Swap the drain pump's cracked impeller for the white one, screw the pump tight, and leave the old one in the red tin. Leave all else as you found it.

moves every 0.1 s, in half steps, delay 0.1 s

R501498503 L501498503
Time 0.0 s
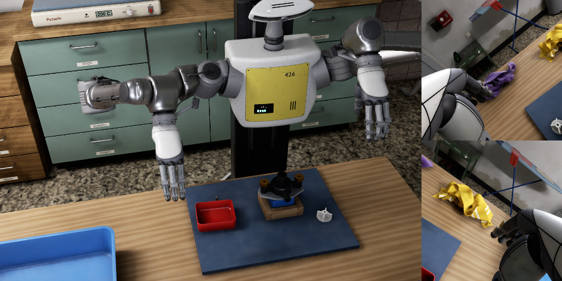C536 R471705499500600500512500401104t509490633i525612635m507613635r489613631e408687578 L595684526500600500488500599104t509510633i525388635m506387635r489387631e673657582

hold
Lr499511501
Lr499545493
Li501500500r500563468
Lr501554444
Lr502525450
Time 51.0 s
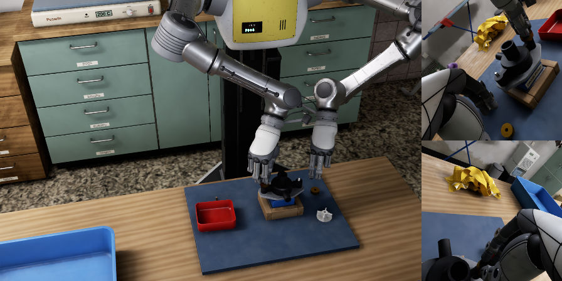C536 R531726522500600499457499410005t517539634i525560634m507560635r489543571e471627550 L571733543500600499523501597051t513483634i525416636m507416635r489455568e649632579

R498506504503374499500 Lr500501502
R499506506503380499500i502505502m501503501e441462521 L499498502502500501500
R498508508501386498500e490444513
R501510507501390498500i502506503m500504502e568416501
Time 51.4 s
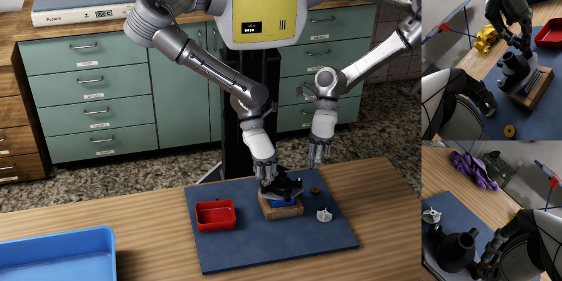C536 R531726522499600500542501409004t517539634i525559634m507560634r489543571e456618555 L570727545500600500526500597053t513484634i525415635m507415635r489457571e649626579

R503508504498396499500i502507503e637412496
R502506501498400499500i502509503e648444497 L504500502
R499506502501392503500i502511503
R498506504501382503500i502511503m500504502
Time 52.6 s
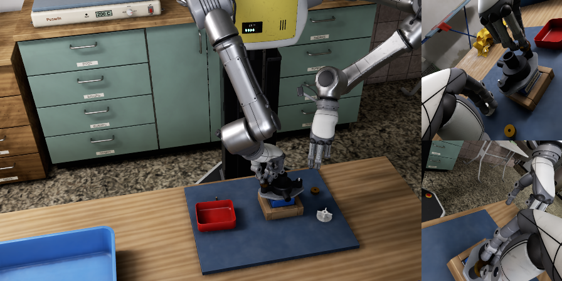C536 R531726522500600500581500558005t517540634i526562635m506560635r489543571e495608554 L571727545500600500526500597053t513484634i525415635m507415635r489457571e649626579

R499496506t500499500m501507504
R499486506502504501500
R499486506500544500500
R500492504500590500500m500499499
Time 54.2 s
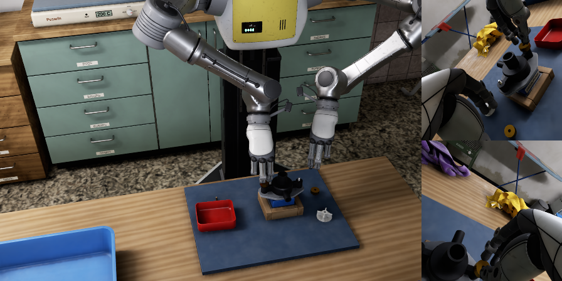C536 R531724523501600501485501401006t517539634i526562635m507562635r489543571e464621552 L571727544500600500526500597053t513484634i525415635m507415635r489457571e649626579

R503504504499618502500
R503510504499578502500
R503516504499524502500
R499514502500460500500
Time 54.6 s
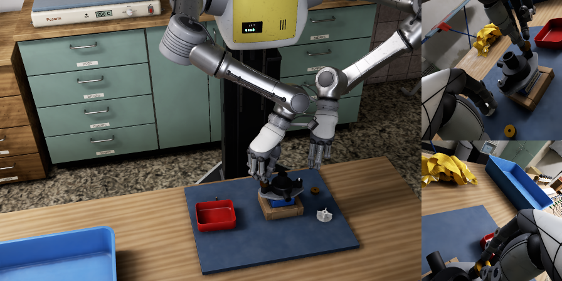C536 R531725523500600500420500439006t517539634i526562635m507562635r489543571e478631550 L571728544500600500526500597053t513484634i525415635m507415635r489457571e649626579

R499508502500408500500
R499506502502382501500
R499506502502376501500m500501501
R501506503501374498500i500502501e423462519
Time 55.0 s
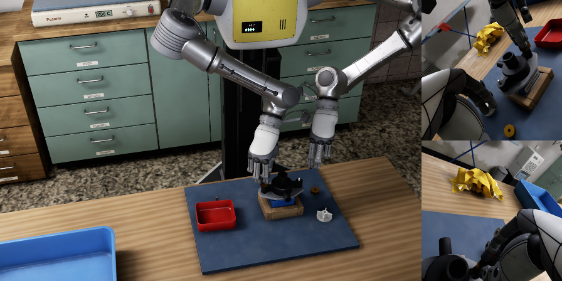C536 R531726523500600500461499408005t517539634i525560635m507561635r489543572e471625551 L570727545500600500526500597053t513484634i525415635m507415635r489457571e649626579

R500506504501376498500m500502501
R499506506500382500500i501505502
R499508506502386501500e504442511
R502508505501390498500i501506503m501504502e586414501
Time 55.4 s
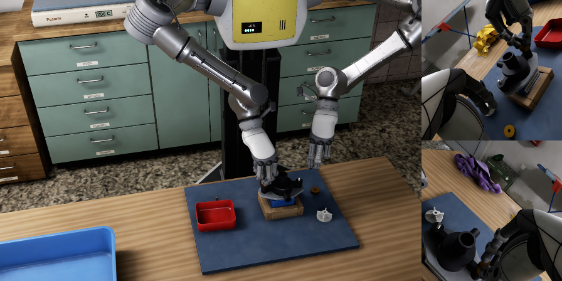C536 R531726522500600500546500411004t517539634i525559634m506560634r489543572e456616555 L570727545500600500526500597053t513484634i525415635m507415635r489457571e649626579

R502506501499394497500i502506503e639420497
R500506500500394500500i502509503e632460496
R500506500499386502500
R496506503500378504500i502511503m500504502e589530489
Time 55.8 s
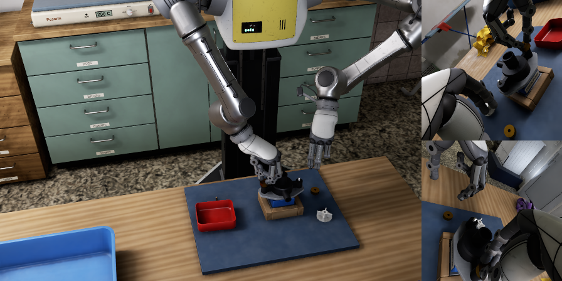C536 R531726522502600499595498468005t516537635i525557635m507561635r489543571e476601555 L571728545500600500526500597053t513484634i525415635m507415635r489457571e649626579

R496506503501376503500t500503499i501503500e583548488
R497502501501390503500i500497499m500505503
R498492504499434502500i499495499
R498484504499490502500i499497499m500506503
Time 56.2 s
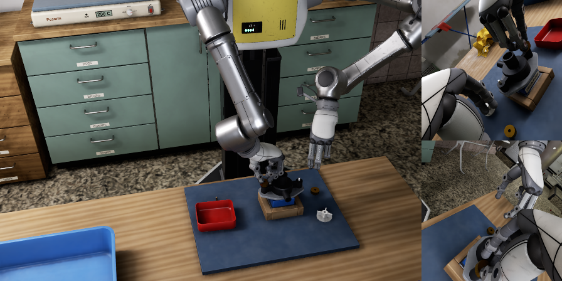C536 R531726522501600500587499550008t517539634i527565636m507560634r489543571e491607553 L571728544500600500526500597053t513484634i525415635m507415635r489457571e649626579

R499486506500554500500
R497492505500600500500m500499499
R496496503500620500500t500499500m500498498
R497498501500622500500m500497498
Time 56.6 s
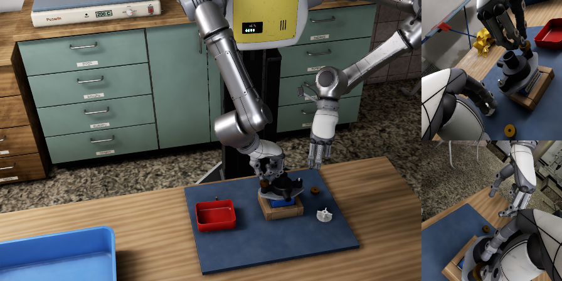C536 R531724523500600500597500524008t517540634i526562635m507565637r489543572e488602555 L571727545500600500526500597053t513484634i525415635m507415635r489457571e649626579

R499498502499614497500m500498499
R500500504499608497500
R497500505500606500500e365588496
R494498504500606500500
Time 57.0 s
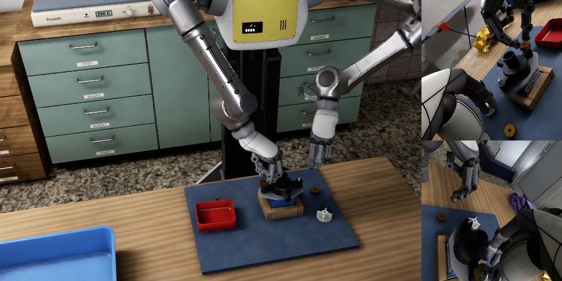C536 R532724523500600500582500443007t517539634i526562635m507562635r489543572e467602556 L571727545500600500526500597053t513484634i525415635m507415635r489457571e649626579

R500494500498610499500e489572486
R503496499498618499500
R506498501497622501500
R505502503499622502500
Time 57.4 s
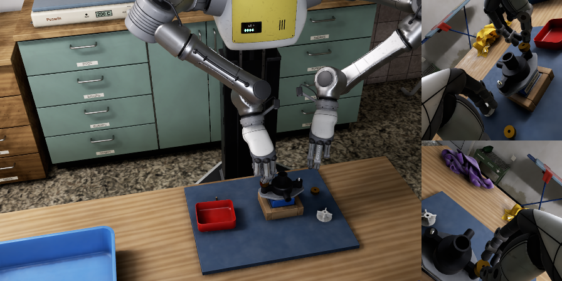C536 R530724523501600501515501401007t517539634i526562635m507562635r489543571e460617554 L570727544500600500526500597053t513484634i525415635m507415635r489457571e649626579

R504502502499622502500
R502502501499622502500e586552487
R503500504499592502500
R503500504499544502500
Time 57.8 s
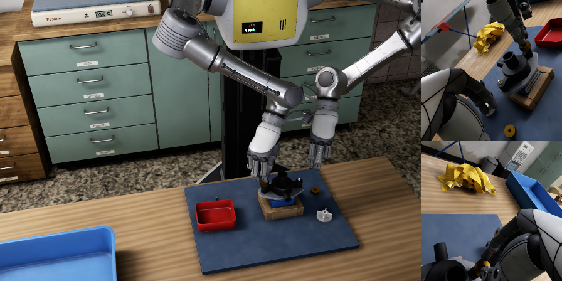C536 R531724523501600500432501427007t517539634i526562635m507562635r489543571e476627550 L571728544500600500526500597053t513484634i525415635m507415635r489457571e649626579

hold
hold
hold
hold
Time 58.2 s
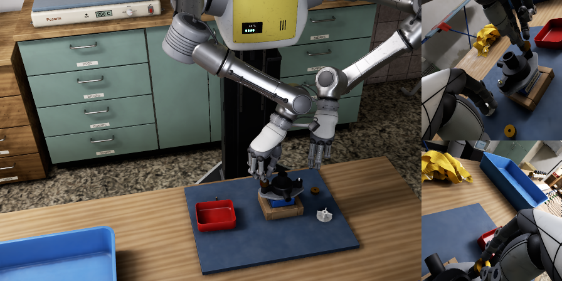C536 R531724523500600500419500441007t517539634i526562635m507562635r489543571e480629550 L571727545500600500526500597053t513484634i525415635m507415635r489457571e649626579

R500500500
hold
hold
R497500501
R499508502
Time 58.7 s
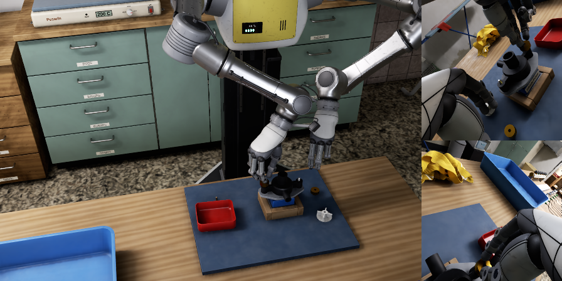C536 R531725523500600500419500441007t517539634i526562635m507562635r489543571e480629550 L571728544500600500526500597053t513484634i525415635m507415635r489457571e649626579

R499516502500492500500
R499512502500450500500
R496508503500406500500
R498508504500382500500
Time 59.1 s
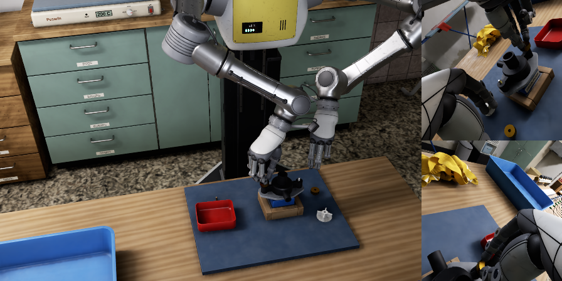C536 R531726522500600500428499430006t517539634i525561635m507561635r489543572e478629550 L571727545500600500526500597053t513484634i525415635m507415635r489457571e649626579

R498508504503376499500i501502501
R498506504503374499500e418464519
R498506504500376500500i501504502
R497508505500378500500e461456517
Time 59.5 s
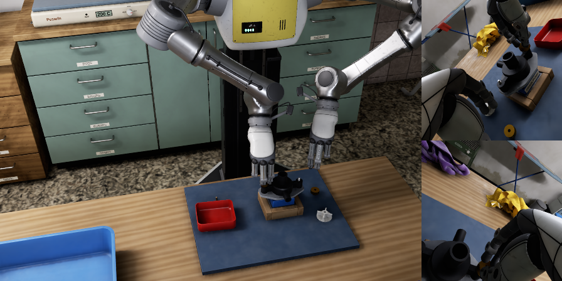C536 R531726522500600500507500400004t517539634i525559634m507560634r489543572e463619553 L570727545500600500526500597053t513484634i525415635m507415635r489457571e649626579

R498508508503380499500t500506498i500502501m500499500r500500498
R500508504501386498500t501512497i500499500m500496499r500500497
R500508500498394499500t501511496r500500497
R498506499499392502500t501513496i500499500m500497499r500500497e632472496
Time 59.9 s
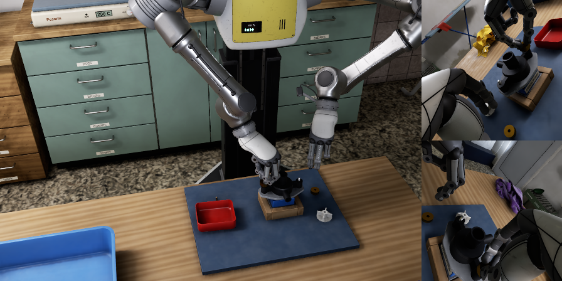C536 R531726523501600500580499440003t517539634i524557634m507559634r489544570e465605555 L570727545500600500526500597053t513484634i525415635m507415635r489457571e649626579

R498506499501384503500t501510497i500501500m500500499r500500497
R498506499501378503500t501508498i500502501m500502501r500500497
R498506499499376502500t500506498i501503501m500503501r500501497
R499498497499402502500t500504499i501503501r500501497
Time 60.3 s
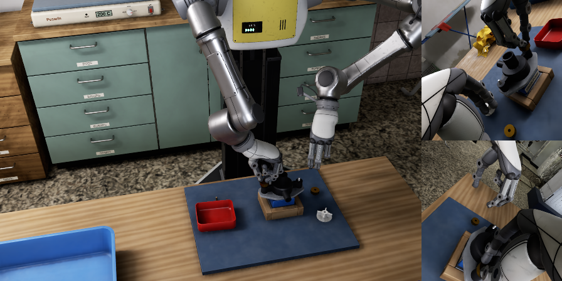C536 R531726523501600500598499518002t517539634i524557633m507557633r489544566e486603554 L570727545500600500526500597053t513484634i525415635m507415635r489457571e649626579

R500488500499450502500t500503499i501503501m500502501
R501484503499512502500r500501500
R500488504498572499500t500498501i500502501m500503501r500498507e474464508
R497494505498610499500i500502501m500502501
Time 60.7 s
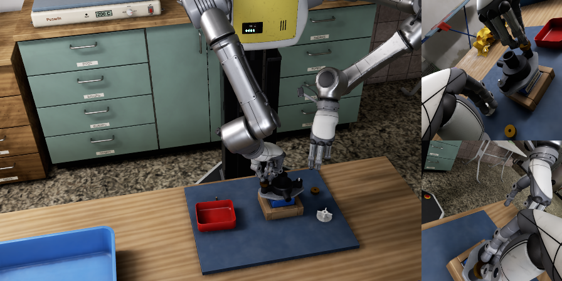C536 R531725522500600500585500553002t517542633i526560635m507560634r489545563e491606554 L571728544500600500526500597053t513484634i525415635m507415635r489457571e649626579

R496496503500622500500r500499506
R497498501501620498500
R501500503499612497500
R499502506500604500500e364558498
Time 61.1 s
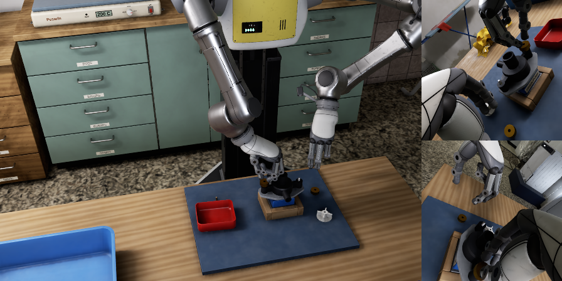C536 R531724522500600500596500474006t517539634i525562636m507562635r489543571e480598556 L571727545500600500526500597053t513484634i525415635m507415635r489457571e649626579

R495498506502602501500e376588496
R495496502500602500500e430586493
R500494500496608498500
R506496501496616500500e543554478
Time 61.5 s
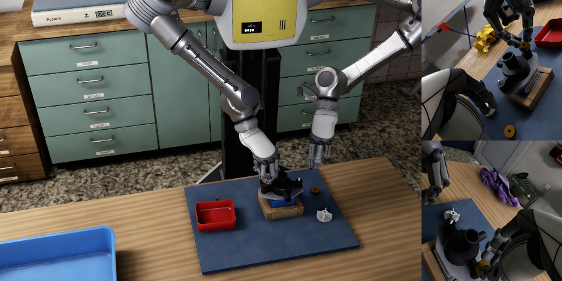C536 R530724523500600501552501415006t517539634i525562636m507562635r489543571e457612555 L570727544500600500526500597053t513484634i525415635m507415635r489457571e649626579

R506498501497622501500
R504500502499622502500
R503502504499624502500
R501502503499622502500
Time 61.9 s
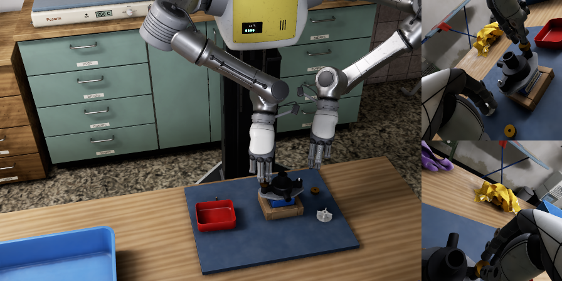C536 R531724522500600500469501405006t517539634i525562636m507562635r489543571e468622551 L571728544500600500526500597053t513484634i525415635m507415635r489457571e649626579

R504508502499586502500
R503516504499538502500
R499514502500474500500
R496508503500418500500
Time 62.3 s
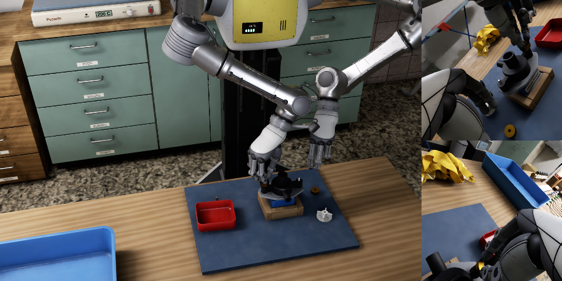C536 R531726522500600500420500441006t517539634i525561635m507562635r489543571e480631550 L571728544500600500526500597053t513484634i525415635m507415635r489457571e649626579

R496508503500384500500e441458508
R499508502500376500500e428456512
R501508503503376499500e419464517
R500508504503374499500i501503501m500502501e422466520
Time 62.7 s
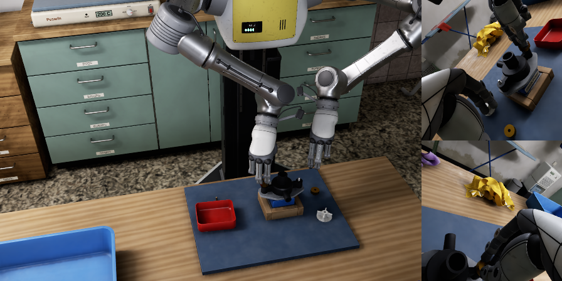C536 R531726522499600499478499403004t517539634i525559635m507561635r489543571e469622551 L570727545500600500526500597053t513484634i525415635m507415635r489457571e649626579

R497508505503378499500i502505502e444462520
R499508506500386500500i502506502e494448513
R502508505500390500500i502507502m501503501e569424504
R501508503501388498500e623426498
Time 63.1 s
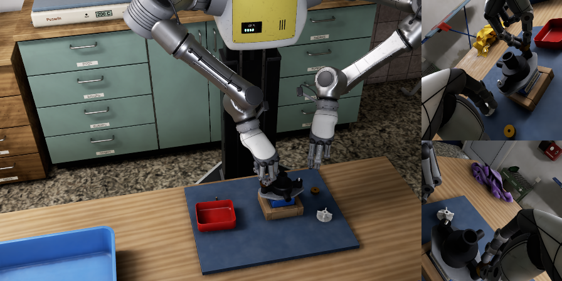C536 R531726522500600500560500420004t517539634i525558634m507561634r489543571e458612555 L570727545500600500526500597053t513484634i525415635m507415635r489457571e649626579

R500506500501386498500i502509503m501504502e631460495
R497506501501382503500i502510503
R497506501499378502500e587532488
R497506501499374502500i500501501m500504503
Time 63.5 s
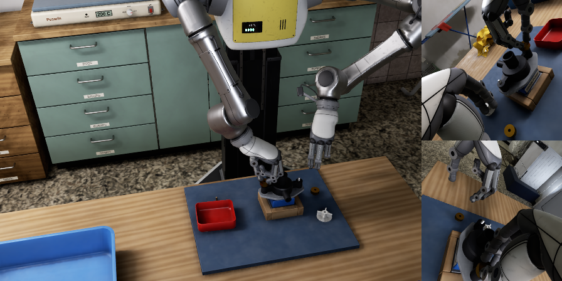C536 R531726522501600500599499489008t516538635i526564636m507561634r489543571e480601555 L571727545500600500526500597053t513484634i525415635m507415635r489457571e649626579

R497506501499390502500i499496499
R499506502501436503500i499495499m500505503
R499506502t500501500m500506503
hold
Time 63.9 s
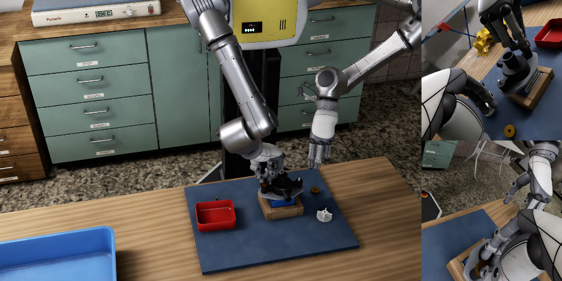C536 R531726522500600500582500557006t517539634i526563636m507560634r489543571e492608553 L571728544500600500526500597053t513484634i525415635m507415635r489457571e649626579

R498506504500498500500m500507504
hold
Rm500508504
R499502502
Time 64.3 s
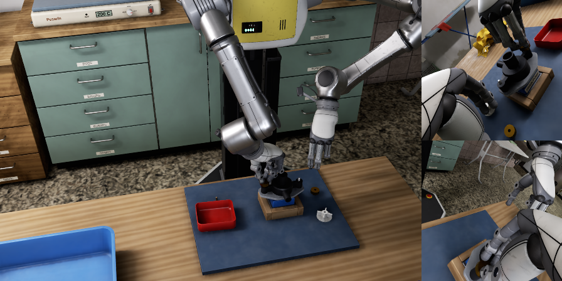C536 R531726522500600500581500559006t517539634i526562636m506560634r489543571e492609553 L571727545500600500526500597053t513484634i525415635m507415635r489457571e649626579

R499492502m500509505
R501486503500514500500m501509504
R500488504500558500500e477470507
R500492504500600500500t500499500m500501500e460458510
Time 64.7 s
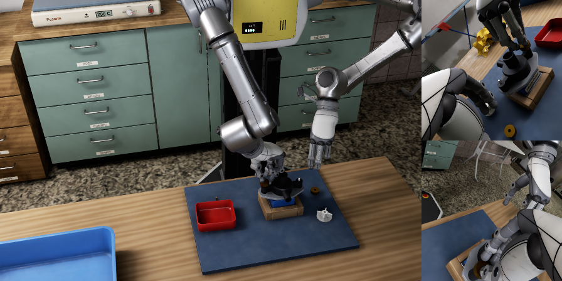C536 R531724522500600500586500551008t517540634i526562636m507566638r489543571e491607554 L571728544500600500526500597053t513484634i525415635m507415635r489457571e649626579

R498496504500620500500m500500499e448460511
R496496503498620499500m500495498
R498498504499614497500m500495498
R500500504499606497500m500496498
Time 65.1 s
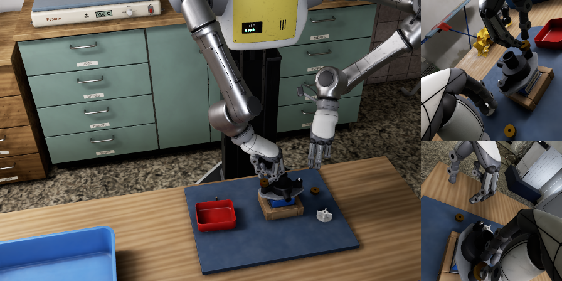C536 R531724522500600500595500469008t517539634i526562636m507565637r489543571e481598556 L571727545500600500526500597053t513484634i525415635m507415635r489457571e649626579

R497500505500600500500e369582496
R494498504500600500500e414588495
R500496500498606499500
R504496500498614499500e532560480
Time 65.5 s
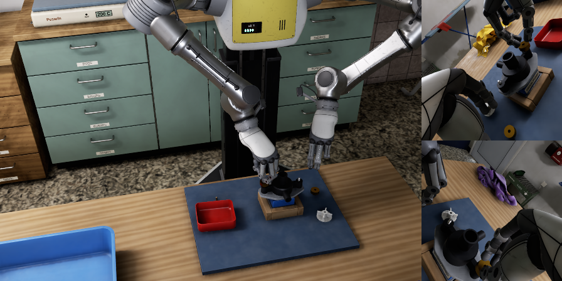C536 R530724523500600501548501412007t517539634i526562636m507562635r489543571e458610556 L570727544500600500526500597053t513484634i525415635m507415635r489457571e649626579

R506498501497618501500
R506500501497622501500
R504502502497622501500e591548481
R502502501499622502500
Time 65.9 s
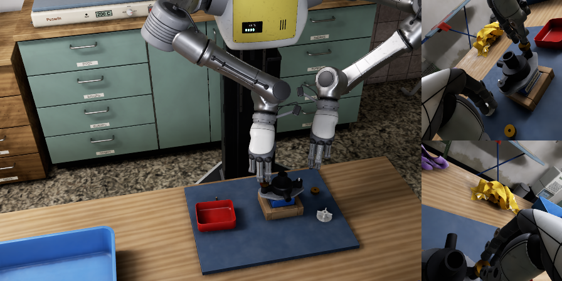C536 R531724523501600500464501407007t517539634i526562636m507562635r489543571e467621551 L571728544500600500526500597053t513484634i525415635m507415635r489457571e649626579

R504504502499600502500
R504514502499554502500
R502516501500492500500
R499510502500432500500
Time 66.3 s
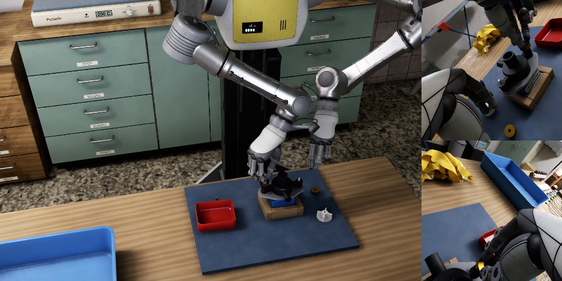C536 R531726522500600500420500440007t517539634i525561635m507562635r489543571e480630550 L571728544500600500526500597053t513484634i525415635m507415635r489457571e649626579

R499508502500392500500
R499508502500376500500
R501508503503374499500
R500508504503374499500i501503501e424464520
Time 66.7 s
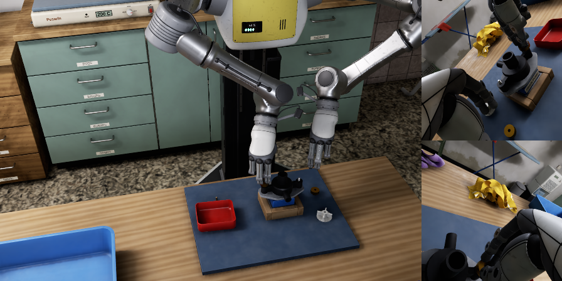C536 R531726522500600499482499402006t517539634i525560635m507562635r489543571e470622551 L570727545500600500526500597053t513484634i525415635m507415635r489457571e649626579

R499508506500376500500i501504501e440462520
R499508506500384500500i501505501e475454515
R500510504501388498500i501506502m500501501e546432506
R501508503501386498500i501506502
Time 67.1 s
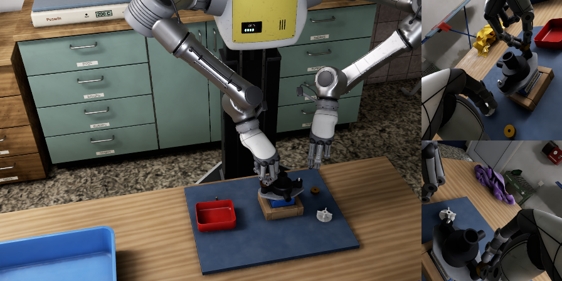C536 R531726522500600499562500422005t517539634i525559634m507561634r489543571e458612555 L570727545500600500526500597053t513484634i525415635m507415635r489457571e649626579

R501506503500382500500t500501500i502508503m500502502
R499506502499380502500m500503502
R497506501501376503500i502509503
R496506503501374503500i501505501m500504502e580550485
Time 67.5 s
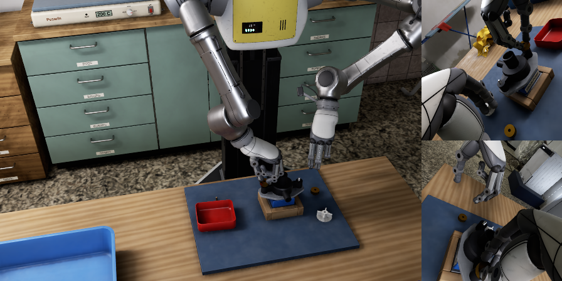C536 R531726522501600499600499495008t516538635i526564636m507560634r489543571e479601555 L571727545500600500526500597053t513484634i525415635m507415635r489457571e649626579

R496504500499382502500i499497499
R497494501499426502500t500502500m500505503
R499486502501478503500t500501500
R498486504500542500500i500498500m500504502
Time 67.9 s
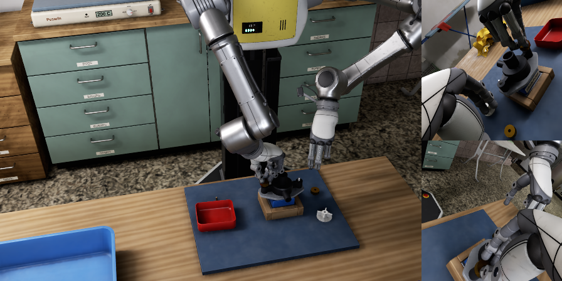C536 R531725522501600500582500557007t517540635i526563636m507563636r489543571e491608553 L571728544500600500526500597053t513484634i525415635m507415635r489457571e649626579

R497490505500594500500i500499500m500499499
R495494506500620500500t500499500
R496496503500622500500m500498499
R499498502498618499500m500498499
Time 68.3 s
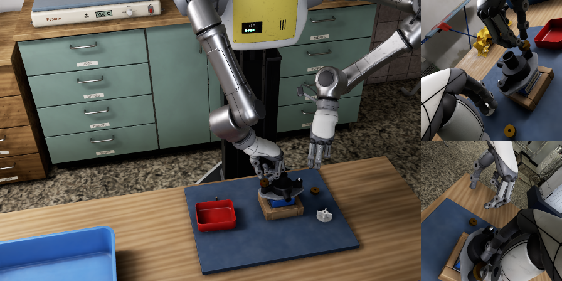C536 R531724522500600500600500495007t517539635i526562636m507563636r489543571e485600555 L570727545500600500526500597053t513484634i525415635m507415635r489457571e649626579

R501500503498614499500
R497500505500612500500e365582496
R493498506500612500500e406594493
R496496503498616499500e476578486
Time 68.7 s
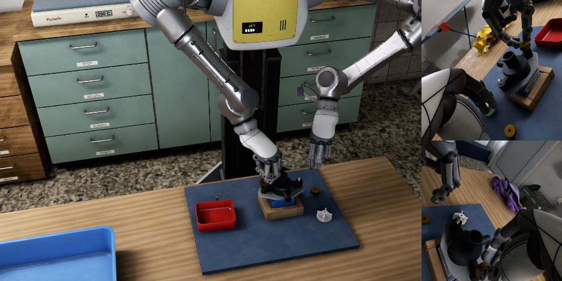C536 R531724523499600501563501422007t517539635i526562636m507562635r489543571e463605556 L571728544500600500526500597053t513484634i525415635m507415635r489457571e650626580

R502496501498618499500
R505498503497620501500
R505500503497624501500e588544478
R504500502497624501500
